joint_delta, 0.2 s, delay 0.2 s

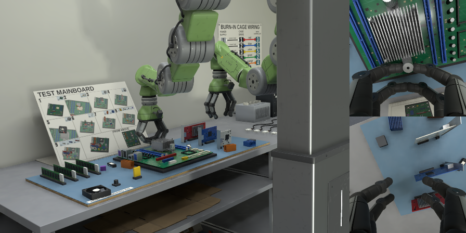R joints 19 0 42 74 114 155 20, 492 -335 980, 0 0 -100, 26 97 0, 56, tips 19 -36 146, 18 36 147, -18 36 147, -18 -36 147. L joints -24 36 8 50 142 115 61, 581 -30 903, 0 0 -100, 27 96 0, 12, tips 19 14 131, 18 -14 131, -18 -5 129, -18 5 129. Torso joints 816. Base. Camera -613 969 1258, 72 -68 -16, -69 -72 -4

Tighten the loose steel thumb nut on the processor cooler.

R500498501501499501499501t500500500i500500500m500500500r500500500 L499487506513495505506502t499502500i500499500m500495500r500505500 B500500500
